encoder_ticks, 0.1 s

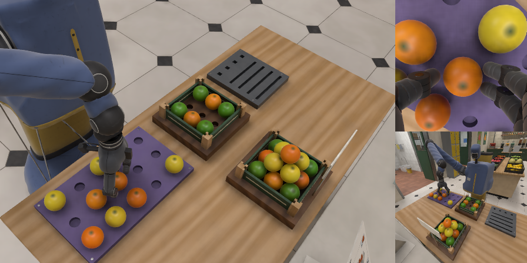R joints 140 29 -125 124 -60 30 49, 609 -113 37, 0 0 -100, -66 75 0, 57, tips 0 -41 176, 15 39 178, -15 39 178. Torso joints 390. Base. Camera 1122 -370 945, -43 47 -77, 67 74 8
3636,2373,623,3460,1368,2393,2606,57,0,-41,176,15,39,178,-15,39,178,390,0,0,2048

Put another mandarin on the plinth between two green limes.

3630,2373,621,3465,1373,2382,2610,57,0,-40,177,15,39,178,-15,39,178,390,0,0,2048
